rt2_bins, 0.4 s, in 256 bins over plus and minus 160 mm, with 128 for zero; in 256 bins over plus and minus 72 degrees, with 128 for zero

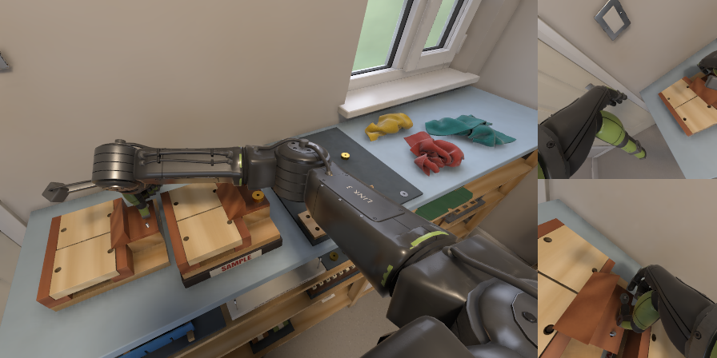R 568 56 69, -1 -2 -100, 100 -1 -1, 16, tips 17 25 106, 17 68 108, 6 43 72, -10 40 64, -21 38 58. L 479 331 317, 0 -1 -100, -100 0 0, 96, tips 15 12 123, 21 -106 124, 4 -106 125, -13 -107 122, -28 -104 102. Base. Camera 97 -35 518, 65 -33 -69, -45 -89 0

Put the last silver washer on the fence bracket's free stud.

0 128 127 135 128 128 128 210 128 127 128 128 129 128 128 128 129 128 128 129 128 128 129 128 128 128 128 128 128 0 128 128 128 128 128 128 128 128 128 128 128 128 128 128 128 128 128 128
